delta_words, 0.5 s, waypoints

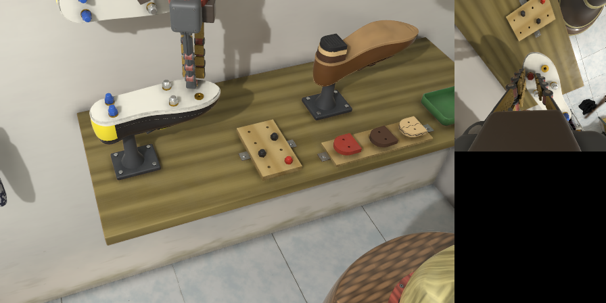R -62 595 777, 0 100 1, -10 1 -100, 23. Camera 787, 1 72 69, 100 -1 0

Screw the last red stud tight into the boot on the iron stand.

R right 2 up 16 near 2 ccw 8 open 1
